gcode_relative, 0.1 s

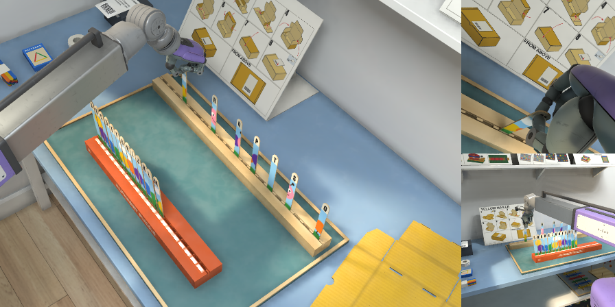R 798 401 141, -6 2 -100, 99 15 -6, 0, tips 18 40 103, 20 51 101, 7 34 82, -8 31 75, -17 31 66. Base. Camera 464 -601 1101, 27 58 -77, 92 -38 4

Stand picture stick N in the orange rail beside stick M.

G91 G1 X0.1 Y0.0 Z9.6 A0.0 B0.0 C0.0 S0.3
M100 (middle) 0.0 -0.4 -1.0
M100 (little) -0.4 -0.5 -1.3
